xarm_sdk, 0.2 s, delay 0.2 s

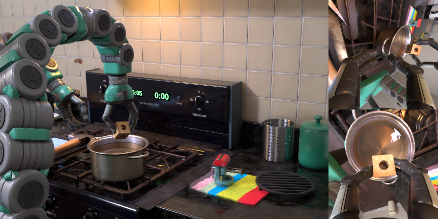R 535 -31 192, 1 0 -100, 96 -29 1, 30, tips 0 -21 144, 12 26 147, -12 26 147. L 526 165 184, 12 -69 -71, 13 -70 71, 21, tips 0 19 146, 12 -19 146, -12 -19 146. Camera -330 -1031 582, 71 66 -24, 68 -74 -2
right.set_servo_cartesian([535.5, -31.2, 192.3, 179.6, 0.0, 73.1])
right.set_gripper_position(202)
right.move_thumb(0.0, -21.1, 144.3)
right.move_index(11.5, 26.2, 146.8)
right.move_middle(-11.5, 25.8, 146.8)
left.set_servo_cartesian([525.6, 165.1, 183.7, 135.1, 0.2, 10.2])
left.set_gripper_position(141)
left.move_thumb(0.0, 19.3, 145.6)
left.move_index(11.5, -18.7, 146.4)
left.move_middle(-11.5, -18.7, 146.4)

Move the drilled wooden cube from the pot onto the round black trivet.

right.set_servo_cartesian([535.4, -31.2, 197.3, 179.9, 0.1, 73.1])
right.set_gripper_position(101)
right.move_thumb(0.0, -7.7, 139.7)
right.move_index(11.5, 12.8, 143.2)
right.move_middle(-11.5, 12.3, 143.1)
left.set_servo_cartesian([525.5, 165.1, 183.6, 135.1, 0.2, 10.2])
left.set_gripper_position(144)
left.move_thumb(0.0, 19.2, 145.6)
left.move_index(11.5, -18.9, 146.4)
left.move_middle(-11.5, -18.9, 146.4)
